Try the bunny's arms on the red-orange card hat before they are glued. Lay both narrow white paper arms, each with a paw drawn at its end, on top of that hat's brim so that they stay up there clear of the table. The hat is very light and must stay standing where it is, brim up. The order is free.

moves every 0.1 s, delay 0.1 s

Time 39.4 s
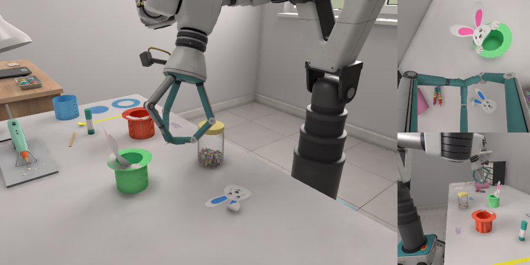C525 R482569382476590462559544568000t500496667i504503668m495504668e471509490

R477491555482509513500
R476493558485510513500
R474494560488511512500
R473496561496511507500e507495566
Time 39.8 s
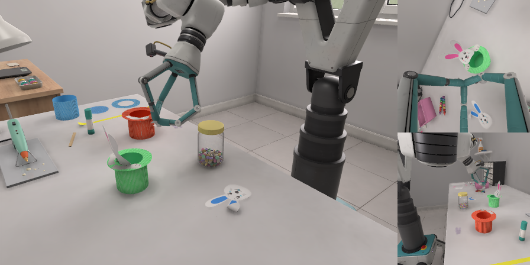C525 R473565399460576449558564551000t500496667i504503668m495504668e469511515

R473497561503511500500e507487556
R473498559510511493500e506482544
R475499557514511488500e506481535
R476500555516510485500e506482530
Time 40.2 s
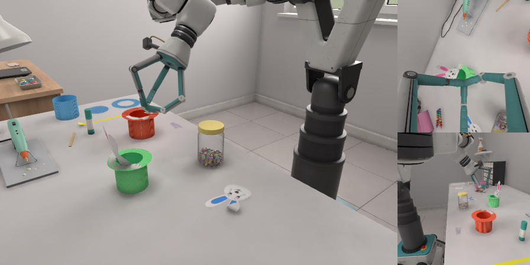C525 R464565419455578456563563546000t500496667i504503668m495504668e471509534

R476500554516510483500
R476501554516510482500
R476501554515510481500
R476502555515509481500
